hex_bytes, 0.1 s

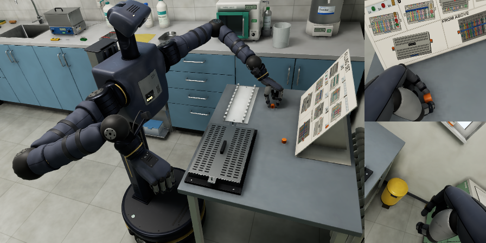R -131 624 506, 0 100 0, 86 0 -52, 5, tips 15 33 124, 16 61 125, 6 44 74, -10 40 66, -21 39 59. L 339 812 1096, -11 93 -36, -96 0 29, 5, tips 16 -31 124, 16 -60 126, 7 -44 68, -10 -40 61, -21 -40 55. Base. Camera 1707, -8 61 79, 99 13 0

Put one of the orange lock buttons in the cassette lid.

800800800800800800F2E8008008008008008008008008008008008008008008008188007C5800800800FFF800800800800800800800800800800800800800800800800800800
